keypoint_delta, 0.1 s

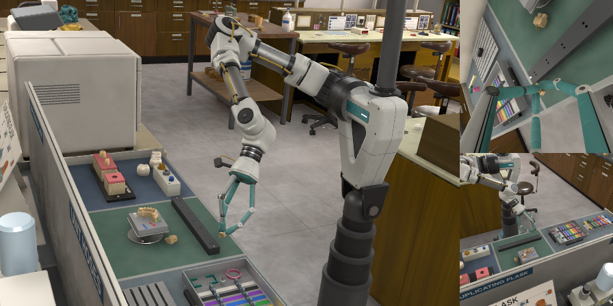R 42 730 1215, -28 74 -60, 63 62 47, 3, tips 0 -1 197, 11 5 199, -10 5 199. Base. Camera 784, 3 39 92, 100 -8 0

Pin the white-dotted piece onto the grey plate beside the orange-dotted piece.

R464493522530518507534502493t500504499i486495495m516496494 B500500500
